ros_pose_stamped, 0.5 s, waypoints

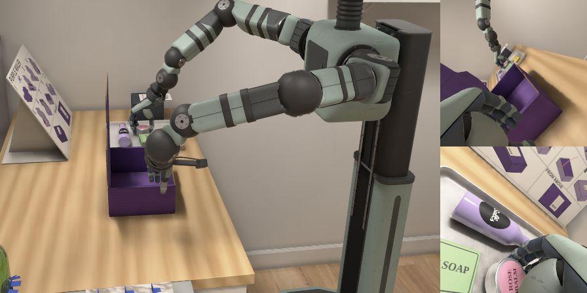R 557 -418 827, -7 3 -100, 89 -44 -8, 43, tips 13 9 105, 18 65 105, 3 66 105, -11 60 102. L 559 192 928, -1 -21 -98, 0 98 -21, 26, tips 12 -20 104, 17 -59 105, 4 -58 105, -10 -59 102. Base. Camera 691 1383 1530, -20 -90 -39, -98 20 3
right_pose: {position: {x: 0.5566, y: -0.4178, z: 0.8272}, orientation: {x: -0.849, y: -0.527, z: 0.024, w: 0.031}}
right_gripper: {position: 0.0434}
right_thumb: {thumb_x: 0.0125, thumb_y: 0.0094, thumb_z: 0.1046}
right_index: {index_x: 0.0180, index_y: 0.0647, index_z: 0.1052}
right_middle: {middle_x: 0.0030, middle_y: 0.0659, middle_z: 0.1050}
right_ring: {ring_x: -0.0105, ring_y: 0.0599, ring_z: 0.1023}
left_pose: {position: {x: 0.5588, y: 0.1919, z: 0.9278}, orientation: {x: 0.001, y: -0.995, z: 0.104, w: 0.003}}
left_gripper: {position: 0.0264}
left_thumb: {thumb_x: 0.0122, thumb_y: -0.0195, thumb_z: 0.1043}
left_index: {index_x: 0.0173, index_y: -0.0587, index_z: 0.1050}
left_middle: {middle_x: 0.0038, middle_y: -0.0584, middle_z: 0.1051}
left_ring: {ring_x: -0.0104, ring_y: -0.0586, ring_z: 0.1023}
base: {forward: 0.0000, left: 0.0000, turn_left: 0.000}

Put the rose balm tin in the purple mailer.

right_pose: {position: {x: 0.5597, y: -0.3329, z: 0.8987}, orientation: {x: -0.816, y: -0.577, z: 0.023, w: 0.030}}
right_gripper: {position: 0.0292}
right_thumb: {thumb_x: 0.0128, thumb_y: 0.0229, thumb_z: 0.1035}
right_index: {index_x: 0.0176, index_y: 0.0567, index_z: 0.1042}
right_middle: {middle_x: 0.0032, middle_y: 0.0610, middle_z: 0.1044}
right_ring: {ring_x: -0.0105, ring_y: 0.0594, ring_z: 0.1022}
left_pose: {position: {x: 0.5584, y: 0.1925, z: 0.9282}, orientation: {x: 0.001, y: -0.995, z: 0.104, w: 0.003}}
left_gripper: {position: 0.0268}
left_thumb: {thumb_x: 0.0121, thumb_y: -0.0196, thumb_z: 0.1043}
left_index: {index_x: 0.0173, index_y: -0.0588, index_z: 0.1050}
left_middle: {middle_x: 0.0038, middle_y: -0.0578, middle_z: 0.1055}
left_ring: {ring_x: -0.0104, ring_y: -0.0587, ring_z: 0.1023}
base: {forward: 0.0000, left: 0.0007, turn_left: 0.000}
